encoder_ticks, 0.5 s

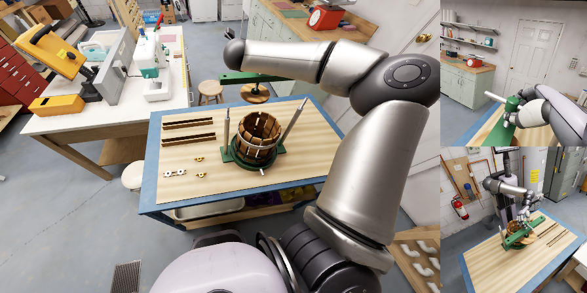R joints 133 32 48 89 -117 -89 147, 627 -251 1211, 64 -20 -74, -1 -97 26, 7, tips 13 35 104, 19 58 106, 3 51 104, -10 67 102. Torso joints 827. Base. Head -10 56. Camera 124 -15 1487, 55 -10 -83, -17 -98 0
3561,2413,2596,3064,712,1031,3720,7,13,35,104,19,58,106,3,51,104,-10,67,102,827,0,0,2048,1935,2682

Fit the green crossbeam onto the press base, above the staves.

3758,2539,2623,3384,789,863,3775,0,16,55,96,18,51,104,4,43,101,-10,67,102,827,0,0,2048,1934,2682
